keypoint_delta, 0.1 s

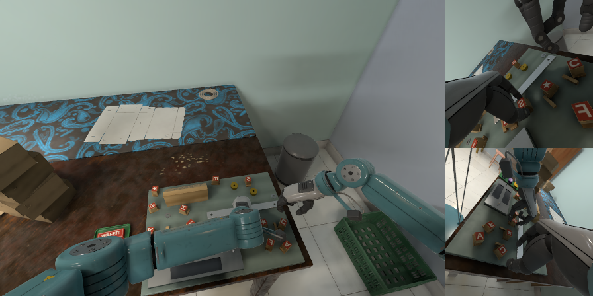R 205 582 302, 0 100 -1, -98 0 19, 21, tips 15 22 124, 15 72 126, 6 43 75. L 62 632 293, 0 100 0, 4 0 -100, 10, tips 15 -28 124, 15 -63 126, 6 -44 74. Base. Camera 1420, 0 72 70, 100 0 0

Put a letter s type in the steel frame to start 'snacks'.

R500500500496500501504500499t500500500i500499499m500500499 L500500500499500510500500490t500494499i500503499m500500498 B500500500
